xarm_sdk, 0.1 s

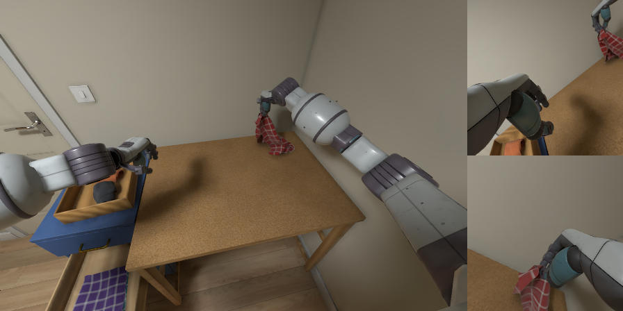R 959 -343 1067, 30 -3 -95, 95 -9 30, 0, tips 23 51 151, 29 71 154, 6 70 154. L 696 195 1050, 33 -7 -94, -92 19 -33, 36, tips 21 -30 153, 30 -86 155, 6 -86 155. Base. Head -12 41. Camera 164 -17 1507, 74 -15 -66, -20 -98 0
right.set_servo_cartesian([959.4, -342.7, 1067.3, 162.5, 0.2, 84.7])
right.set_gripper_position(0)
right.move_thumb(22.5, 51.3, 150.9)
right.move_index(29.1, 71.2, 154.0)
right.move_middle(6.1, 70.3, 153.6)
left.set_servo_cartesian([696.2, 195.0, 1049.7, -160.6, 0.0, -101.5])
left.set_gripper_position(258)
left.move_thumb(21.2, -29.7, 153.1)
left.move_index(30.2, -86.0, 155.0)
left.move_middle(6.0, -86.5, 154.8)
base.move(0.0, 0.0, 0.0)
head.move(-11.5, 41.3)

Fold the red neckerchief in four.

right.set_servo_cartesian([954.1, -331.9, 1097.1, 159.6, 0.0, 85.2])
right.move_thumb(23.9, 69.1, 143.8)
right.move_index(29.1, 56.4, 148.2)
right.move_middle(6.7, 63.5, 150.3)
left.set_servo_cartesian([696.1, 195.0, 1049.6, -160.6, 0.0, -101.4])
left.set_gripper_position(261)
left.move_thumb(21.4, -29.4, 153.1)
left.move_index(30.2, -86.1, 155.0)
left.move_middle(6.0, -85.7, 154.8)
